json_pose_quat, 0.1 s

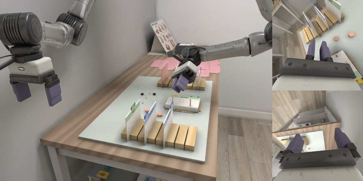R 580 -222 1005, 0 0 -100, 0 -100 0, 94. L 192 81 901, 86 -17 -49, -45 -69 -56, 18. Base. Camera 949 199 1224, -85 -34 -40, -34 94 -6
{"right": {"position": [0.580, -0.222, 1.005], "rotation": [0.000, 1.000, 0.000, 0.000], "gripper": 0.094}, "left": {"position": [0.192, 0.081, 0.901], "rotation": [0.128, -0.779, 0.372, -0.489], "gripper": 0.018}, "base": [0.000, 0.000, 0.000]}

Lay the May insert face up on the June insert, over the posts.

{"left": {"position": [0.224, 0.048, 0.911], "rotation": [0.108, -0.823, 0.313, -0.462]}}
